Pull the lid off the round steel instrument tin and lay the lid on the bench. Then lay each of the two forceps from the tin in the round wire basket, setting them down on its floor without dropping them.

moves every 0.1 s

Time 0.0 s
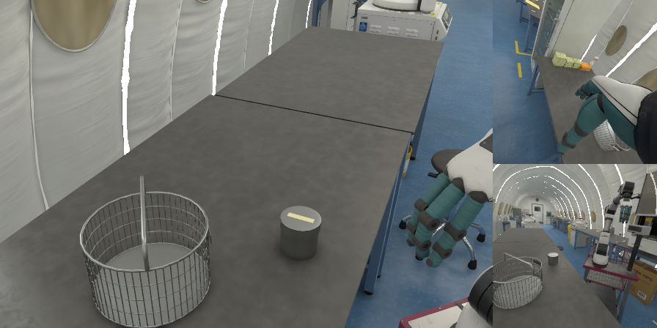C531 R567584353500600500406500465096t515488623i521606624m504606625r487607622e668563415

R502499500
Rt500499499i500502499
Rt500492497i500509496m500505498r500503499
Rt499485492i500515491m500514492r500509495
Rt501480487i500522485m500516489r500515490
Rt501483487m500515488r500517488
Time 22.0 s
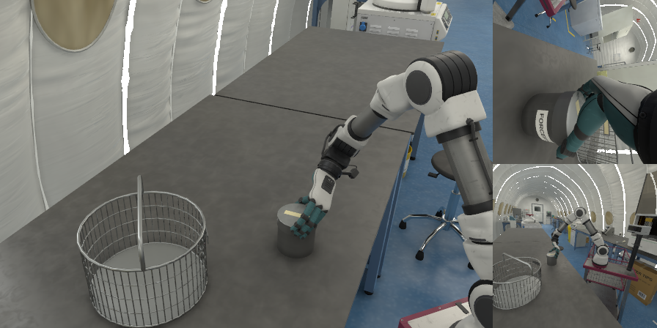C531 R539684493436577500500500400096t515482620i521608623m504605625r488604622e594576458

Rt500500499m500495500r500496500
Rt500500499m500495500r500496500
Rm500494501r500495500
Ri500499500m500499500r500497500
Rt500505502i500495502
Rt500510503i500494502m500499500
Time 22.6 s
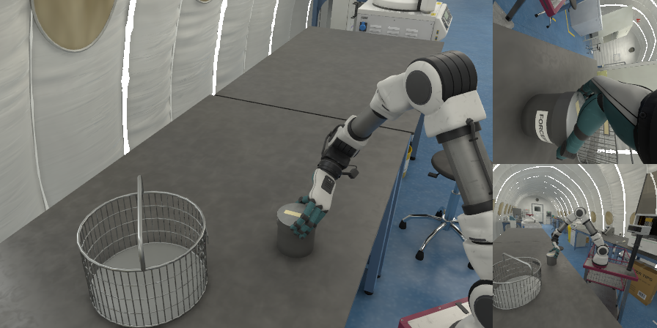C531 R539684493436577500500500400096t515482620i521605624m504600625r488598622e594576458

Rt500512504i500494502m500497500
Rm500496501
Rt500508502m500495501
hold
Rt500507501m500494500
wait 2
R501492499
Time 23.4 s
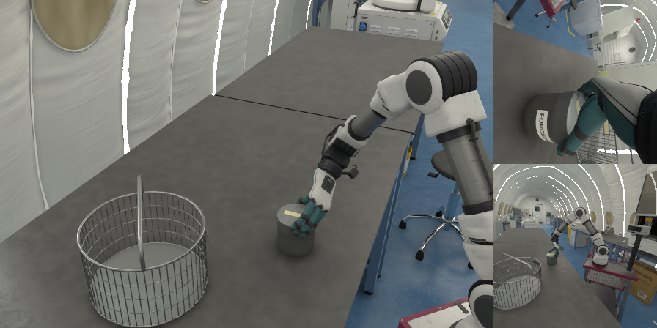C531 R539684493436577500500500400096t516486621i521606624m504601625r488599622e594575458

R501484499
R501479500
R501480500
R501481500
R502484500t498505501i499493502
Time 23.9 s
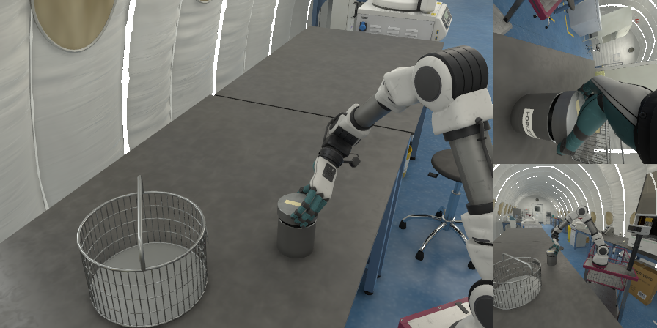C531 R539674493436577500500500400096t516486621i521606624m504601625r488599622e596572454

R502489500
hold
R501498499
hold
R501498497
R499499488500497500500t497506502i500495502m501493501
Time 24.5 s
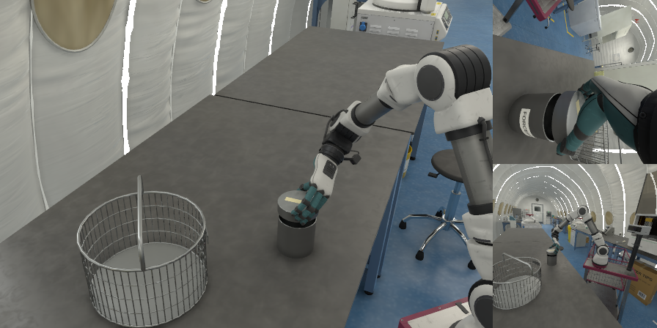C531 R539673493436577500500500400096t516486621i521605624m504601625r488599622e597571452

R496499477500494500500
R494499465500492500500
R492499454500490500500
R491499450500489500500
R490501447500488500500
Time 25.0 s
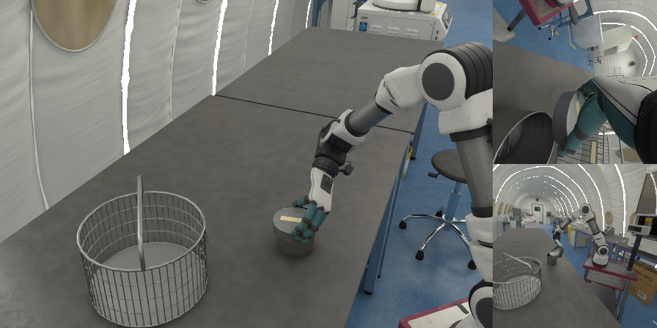C531 R535674472437577490516500401096t515485621i521606624m505601626r488599622e596567444

R491506449500488500500
R491515454500489500500
R494530467500492500500t499506501e485509509
R498542481499495500500
R501542493
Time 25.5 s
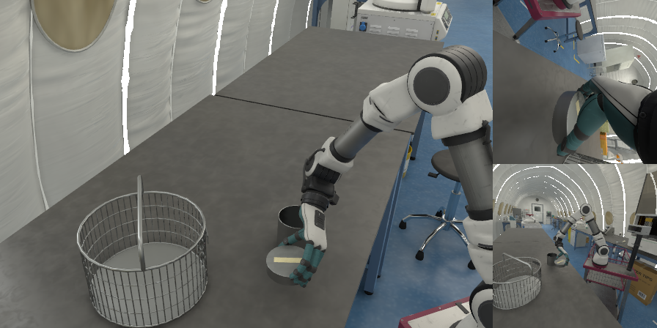C531 R531687452439577479533500405096t515485621i521606624m505602626r488599622e589570445

R501538497
R501527499
R502517500
R502511500
R501508500t499504500i500495501m500495500
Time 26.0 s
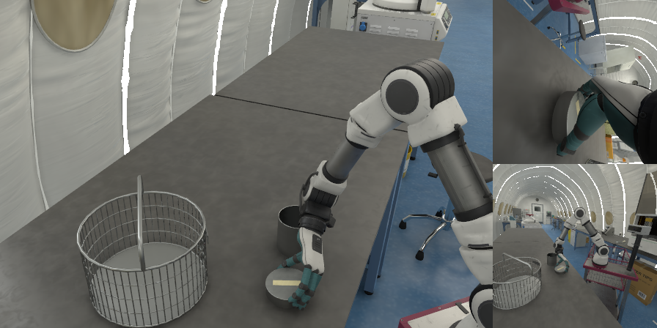C531 R531702451440577478533499406096t516485621i521606624m505602626r488599622e582578452

R501504499t500501500i500498500m500498500
Rt500499499i500502499m500501500r500501500
Rt501496499i500505498m500503501r500504500
Rt500495497i500507496m500505499r500506500
Rt500488494i499513492m500518490r500522490
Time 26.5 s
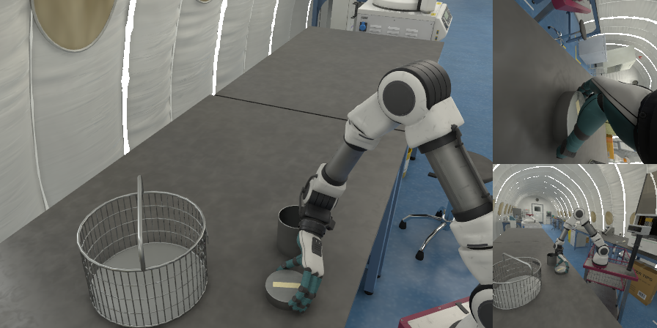C531 R531703451440577478533499406096t516481620i522608622m504605626r488602622e581578453

Rt501488493i499512492m500515490
Rt500491494i500512492
Rt499496497m500507495r500507495
Rt499499499r500504497
Ri500501499
